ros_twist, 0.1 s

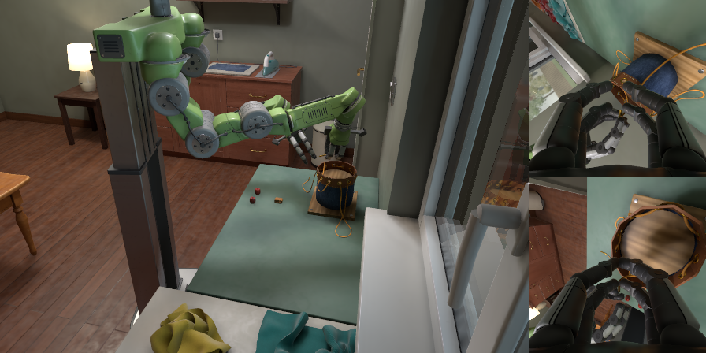R 594 27 997, -10 40 -91, 2 -91 -41, 0, tips 19 -3 147, 18 7 148, -18 10 148, -18 -7 148. L 510 34 979, 45 -74 -50, 28 65 -71, 14, tips 18 15 147, 18 -15 147, -18 -15 147, -18 15 146. Base. Camera 381 -1290 1638, -2 87 -49, 100 3 0

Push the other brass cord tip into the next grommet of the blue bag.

right_twist: {linear: {x: 0.000, y: 0.000, z: 0.000}, angular: {x: 0.00, y: 0.00, z: 0.00}}
right_gripper: {position: 0.000}
right_thumb: {thumb_x: 0.000, thumb_y: 0.000, thumb_z: 0.000}
right_index: {index_x: 0.000, index_y: 0.000, index_z: 0.000}
right_middle: {middle_x: 0.000, middle_y: 0.000, middle_z: 0.000}
right_ring: {ring_x: 0.000, ring_y: 0.000, ring_z: 0.000}
left_twist: {linear: {x: -0.017, y: -0.105, z: 0.007}, angular: {x: 0.62, y: 0.86, z: 0.14}}
left_gripper: {position: 0.014}
left_thumb: {thumb_x: 0.000, thumb_y: 0.000, thumb_z: 0.000}
left_index: {index_x: 0.000, index_y: 0.000, index_z: 0.000}
left_middle: {middle_x: 0.000, middle_y: 0.000, middle_z: 0.000}
left_ring: {ring_x: 0.000, ring_y: 0.000, ring_z: 0.000}
cmd_vel: {linear: {x: 0.000, y: 0.000}, angular: {z: 0.00}}
